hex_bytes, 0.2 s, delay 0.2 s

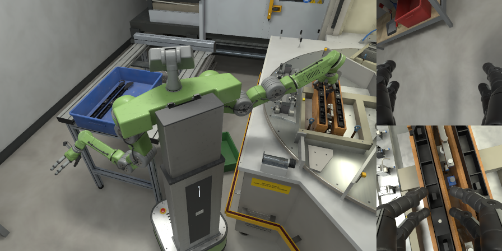R 727 860 1208, 23 89 39, 86 0 -52, 32, tips 18 -24 146, 18 24 146, -18 24 146, -18 -24 146. L -790 1193 958, -66 71 -25, 27 54 80, 126, tips 18 74 147, 18 -74 147, -18 -74 147, -18 74 147. Camera 1918, -3 68 73, 100 4 0

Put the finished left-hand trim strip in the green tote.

7E77F983E800800800BD8800800800800800800800800800800800800800800800800800800000800800800800800800800800800800800800
